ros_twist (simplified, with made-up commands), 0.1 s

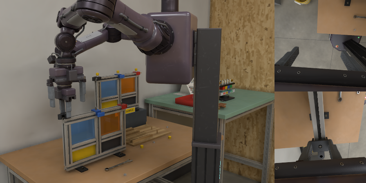R 512 72 997, 0 1 -100, -88 48 1, 38. L 363 306 1115, 0 0 -100, -50 -87 0, 110. Base. Camera -164 1223 1344, 28 -94 -19, -96 -28 -1

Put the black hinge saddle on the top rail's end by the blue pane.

right_twist: {linear: {x: -0.001, y: 0.006, z: -0.048}, angular: {x: 0.00, y: 0.00, z: 0.00}}
right_gripper: {position: 0.028}
left_twist: {linear: {x: 0.000, y: 0.000, z: 0.000}, angular: {x: 0.00, y: 0.00, z: 0.00}}
left_gripper: {position: 0.110}
cmd_vel: {linear: {x: 0.000, y: 0.000}, angular: {z: 0.00}}
